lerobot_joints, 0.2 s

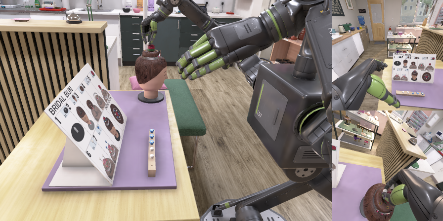R joints 137 67 -103 79 85 -89 37, 492 -479 1058, 6 12 -99, 89 -45 -1, 1, tips 15 35 124, 16 58 125, 6 45 63, -10 43 56, -22 42 51. L joints 120 52 -52 123 92 -103 105, 357 147 1140, 30 -52 -80, -92 -37 -10, 96, tips 15 12 123, 21 -106 124, 4 -106 125, -13 -107 122, -28 -104 102. Torso joints 230. Base. Camera 471 631 1285, -6 -88 -47, -100 5 3
{"right_j1.pos": 136.9, "right_j2.pos": 67.2, "right_j3.pos": -103.3, "right_j4.pos": 78.7, "right_j5.pos": 84.9, "right_j6.pos": -89.4, "right_j7.pos": 37.3, "right_grip.pos": 1, "right_thumb_x.pos": 15.1, "right_thumb_y.pos": 35.4, "right_thumb_z.pos": 124.1, "right_index_x.pos": 16.3, "right_index_y.pos": 57.8, "right_index_z.pos": 125.4, "right_middle_x.pos": 6.4, "right_middle_y.pos": 45.0, "right_middle_z.pos": 63.0, "right_ring_x.pos": -10.1, "right_ring_y.pos": 43.1, "right_ring_z.pos": 55.8, "right_little_x.pos": -21.8, "right_little_y.pos": 41.5, "right_little_z.pos": 51.1, "left_j1.pos": 119.7, "left_j2.pos": 52.0, "left_j3.pos": -51.9, "left_j4.pos": 122.9, "left_j5.pos": 91.7, "left_j6.pos": -102.9, "left_j7.pos": 105.5, "left_grip.pos": 100, "left_thumb_x.pos": 15.0, "left_thumb_y.pos": 12.0, "left_thumb_z.pos": 123.1, "left_index_x.pos": 21.1, "left_index_y.pos": -105.7, "left_index_z.pos": 124.2, "left_middle_x.pos": 4.0, "left_middle_y.pos": -106.2, "left_middle_z.pos": 125.3, "left_ring_x.pos": -12.6, "left_ring_y.pos": -106.9, "left_ring_z.pos": 121.5, "left_little_x.pos": -28.2, "left_little_y.pos": -104.4, "left_little_z.pos": 102.2, "t1.pos": 230.2, "forward.pos": 0.0, "left.pos": 0.0, "turn_left.pos": 0.0}

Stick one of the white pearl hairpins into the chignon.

{"right_j1.pos": 136.8, "right_j2.pos": 67.8, "right_j3.pos": -103.2, "right_j4.pos": 79.8, "right_j5.pos": 84.8, "right_j6.pos": -89.2, "right_j7.pos": 38.6, "right_grip.pos": 0, "right_thumb_x.pos": 16.1, "right_thumb_y.pos": 46.3, "right_thumb_z.pos": 120.6, "right_index_x.pos": 17.9, "right_index_y.pos": 46.6, "right_index_z.pos": 121.6, "right_middle_x.pos": 6.3, "right_middle_y.pos": 44.4, "right_middle_z.pos": 63.2, "right_ring_x.pos": -10.4, "right_ring_y.pos": 42.6, "right_ring_z.pos": 55.9, "right_little_x.pos": -21.2, "right_little_y.pos": 40.9, "right_little_z.pos": 51.1, "left_j1.pos": 119.7, "left_j2.pos": 52.0, "left_j3.pos": -51.9, "left_j4.pos": 122.9, "left_j5.pos": 91.7, "left_j6.pos": -102.9, "left_j7.pos": 105.5, "left_grip.pos": 100, "left_thumb_x.pos": 15.0, "left_thumb_y.pos": 11.9, "left_thumb_z.pos": 123.1, "left_index_x.pos": 21.1, "left_index_y.pos": -105.6, "left_index_z.pos": 124.2, "left_middle_x.pos": 4.0, "left_middle_y.pos": -106.2, "left_middle_z.pos": 125.3, "left_ring_x.pos": -12.6, "left_ring_y.pos": -106.9, "left_ring_z.pos": 121.5, "left_little_x.pos": -28.2, "left_little_y.pos": -104.4, "left_little_z.pos": 102.2, "t1.pos": 230.2, "forward.pos": 0.0, "left.pos": 0.0, "turn_left.pos": 0.0}
